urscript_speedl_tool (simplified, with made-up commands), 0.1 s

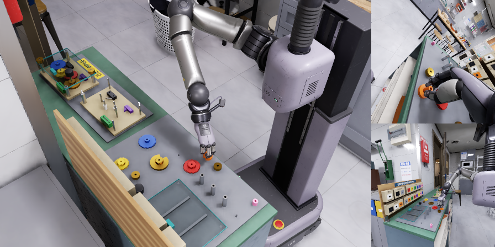R 70 1019 809, 0 100 0, 23 0 -97, 5, tips 13 31 105, 20 48 106, 6 49 105, -8 34 54. Base. Camera 1054, 0 74 68, 100 0 0

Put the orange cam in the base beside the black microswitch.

speedl(in_tool([0.001, 0.003, -0.026, 0.00, 0.00, 0.00]), a=5)
rq_move(255)
set_thumb([0.000, 0.000, 0.000])
set_index([0.000, 0.000, 0.000])
set_middle([0.000, 0.000, 0.000])
set_ring([0.000, 0.000, 0.000])
set_base([0.000, 0.000, 0.00])
